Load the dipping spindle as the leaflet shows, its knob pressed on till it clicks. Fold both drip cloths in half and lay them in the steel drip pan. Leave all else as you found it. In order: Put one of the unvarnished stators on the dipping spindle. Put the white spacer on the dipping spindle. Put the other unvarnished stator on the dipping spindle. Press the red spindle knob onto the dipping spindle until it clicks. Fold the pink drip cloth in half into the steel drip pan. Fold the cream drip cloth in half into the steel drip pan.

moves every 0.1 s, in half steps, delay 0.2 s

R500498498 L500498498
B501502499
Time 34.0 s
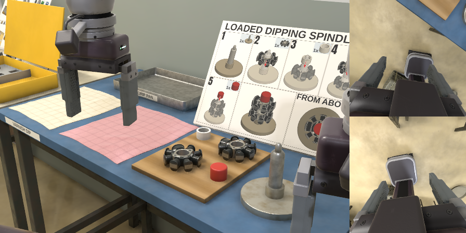C522 R538567325500600501592500462094e534445297 L468562407500600501592500461094e455461355

B504506498
B509511496
B513517493
B517523490
B521528488
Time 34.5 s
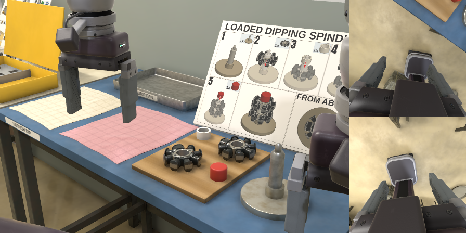C522 R536566329500600501592501461094e531445301 L467562411500600501592501460094e454461360

B525533487
B529537485
B532541483
B535545481
B537549480
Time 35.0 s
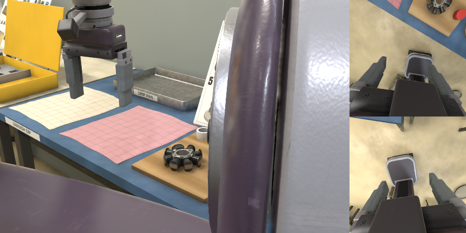C522 R528566346500600501590500456094e522445318 L464562432500600501589500455094e448461382

B540552479
B542554478
B543555477
B543557477
B544557476
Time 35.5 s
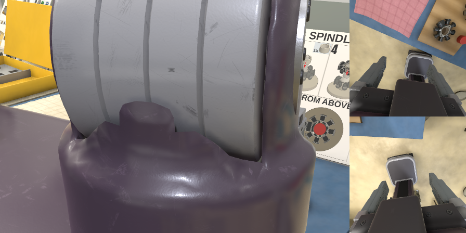C522 R519566371500600500586500449094e512445340 L461562461500600500586500449094e442461408

B545557476
B544557477
B543556477
B541553478
B539551479
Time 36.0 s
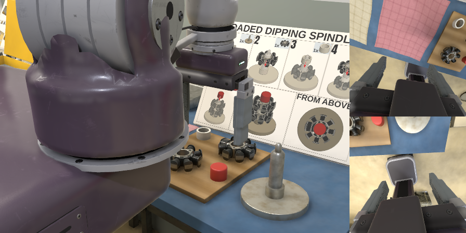C522 R509567404500600500581500441094e499445377 L460563500500600500580500440094e436461452

B538549480
B535545481
B532542483
B529538485
B525533486
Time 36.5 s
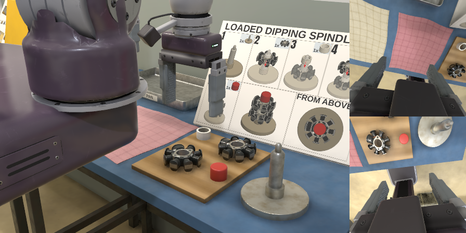C522 R504567430500600500576500435094e492445404 L463563529500600500576500435094e435461483

B521528488
B517523491
B513517493
B509511495
B505506498
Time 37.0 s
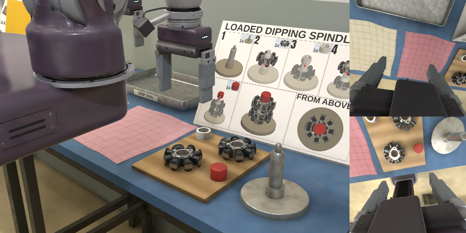C522 R502566444500600500574500432094e489445417 L464562545500600500573500432094e435461498

hold
hold
hold
hold
R500500500
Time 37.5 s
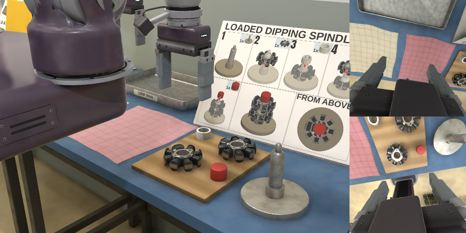C522 R502566446500600501573500432094e488445421 L465562547500600501573500431094e435461502

hold
hold
hold
R499510504
R500526512
R499548522500502500500
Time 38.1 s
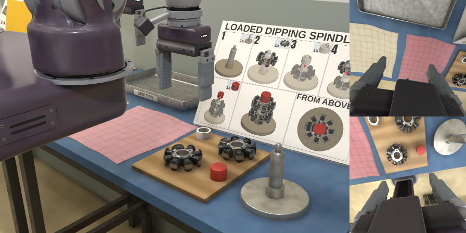C522 R502567446500600501573500432094e489446422 L465562547500600501573500431094e435461502

R499568533
R497578537500502500500
R497574537
R498554527
R498532516
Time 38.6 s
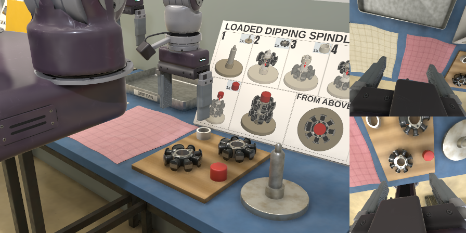C522 R502583454500600499572500431094e494461437 L465562547500600501573500431094e435461502

R499514506
R498504500
hold
hold
hold
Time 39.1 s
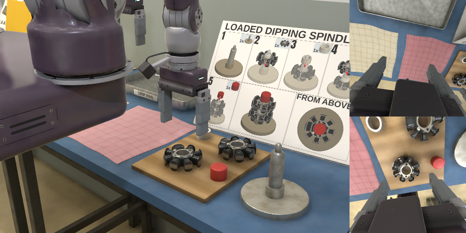C522 R502590458500600500572500431094e494465440 L465562547500600501573500431094e435461502

hold
R499498496
R499496496
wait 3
R499514496
R497530496
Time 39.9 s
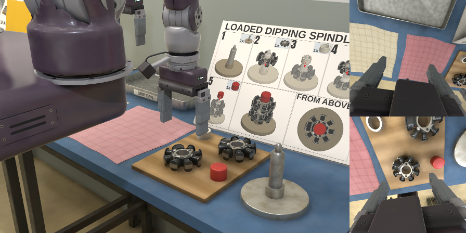C522 R502590457500600500572500431094e494465440 L465562547500600500573500431094e435461502

R497544496
R497550496
R500544498
R500534498
R500524498
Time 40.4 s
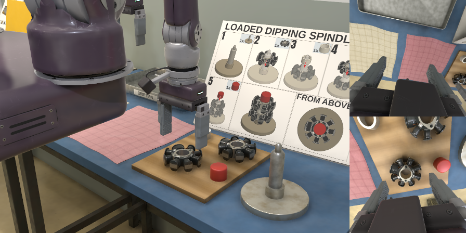C522 R501600457500600500572500431094e497475445 L465562547500600501573500431094e435461502

R500516498
R500512498
R500512498
hold
R500508498500502500460
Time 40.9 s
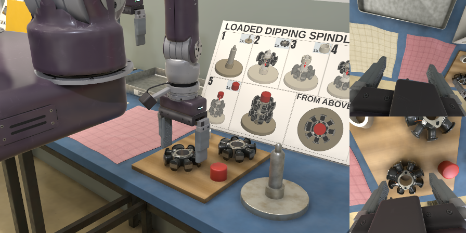C522 R502606457500600500572500431094e498479447 L465562547500600501573500431094e435461502

R500508498498502500460
R499508496498500500460
R497508494498500500460
R499508496498500500460
R501508494500500500480
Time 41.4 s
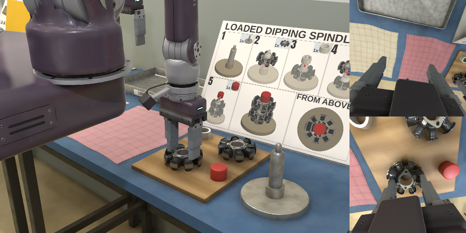C522 R501606457500600501572500431036e498479447 L465562547500600500573500431094e435461503

R501508496500500500500
R499508494
hold
hold
hold
R499502496
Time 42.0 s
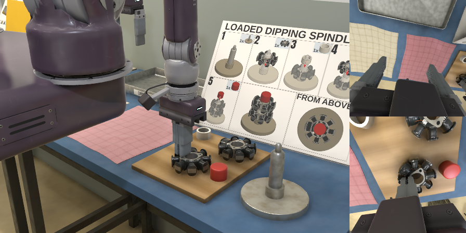C522 R501606457500600501572500430004e497479447 L465562547500600500573500431094e435461502

R499494496500500502510
R501484496500500500509
R501474496500500500525
R500464498
R500460498500502500529
R501464496500512500500
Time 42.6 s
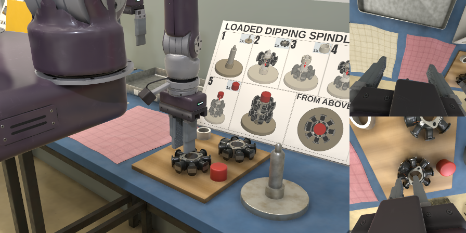C522 R502601457500600501572500430035e497475445 L465562547500600500573500431094e435461502

R505472491498524500514
R506480489498532500500
R506486487500536500514
R506486487500538500500
R506486487500536500512
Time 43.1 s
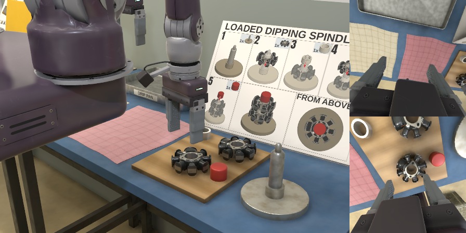C522 R503594455500600500554500416082e496468441 L465562547500600500573500431094e435461502

R506488489500534500500
R504490489500532500500
R503492493500520500500
hold
hold
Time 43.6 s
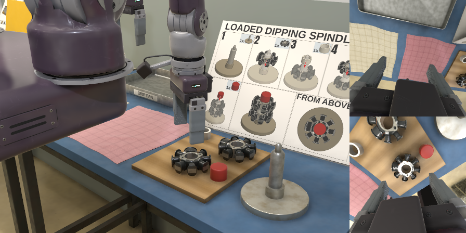C522 R504591453500600500527500404094e497466438 L465562547500600500573500431094e435461502

hold
R500514500500504500500
R502530502500508500500
R503544504500510500500
R503550506500510500500
R501546504502506500500
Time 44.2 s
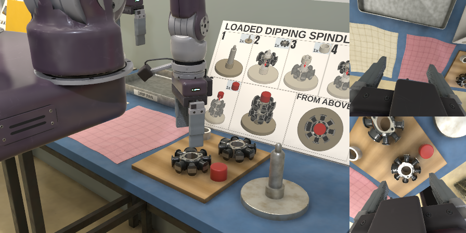C522 R505596453500600500523500403094e499471441 L465562547500600501573500431094e435461502

R500536500
R499526496e500528502 Le502502502
R500518498e500520498
R500512498500500500500e498516498 Le500502500
R500510498e500512500
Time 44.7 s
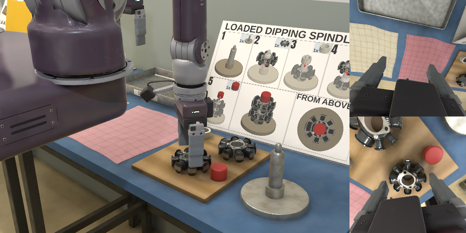C522 R505606454500600500520500402094e501479444 L465562547500600501573500431094e435461502

R500506498e498508500 Le502500502
Re498504500
hold
R500498498500500500460
R500498498500500500460
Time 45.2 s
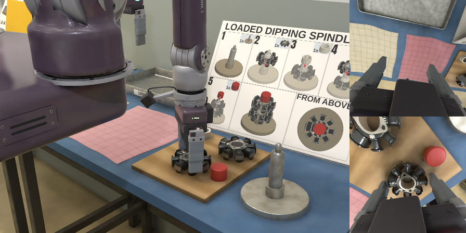C522 R505608454500600500519500402094e500482443 L465562547500600501573500431094e435461502

R500500498500500500460
R500500498500500500490
R500500500500500500490
R500500500500500500490
hold
